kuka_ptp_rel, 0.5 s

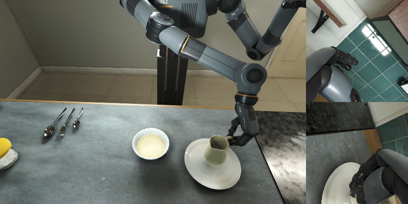R joints 87 -8 -90 44 60 -68 49, 616 192 104, -3 -38 -93, 90 40 -19, 0, tips 17 39 122, 24 48 122, 6 56 125, -14 57 121. L joints 9 40 28 135 70 -60 85, 533 282 487, 41 -91 -7, -91 -41 0, 96, tips 17 13 122, 29 -106 124, 6 -107 125, -18 -107 121. Torso joints 780. Camera 996 -53 608, -73 -6 -68, -7 100 -1

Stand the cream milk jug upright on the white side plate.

R: PTP_REL {A1 1.06, A2 -0.47, A3 -3.09, A4 -2.17, A5 5.76, A6 3.34, A7 -0.99}
L: PTP_REL {A1 -0.12, A2 -0.09, A3 -0.07, A4 0.09, A5 -0.08, A6 0.07, A7 -0.05}
SET_torso({t1 0.9})
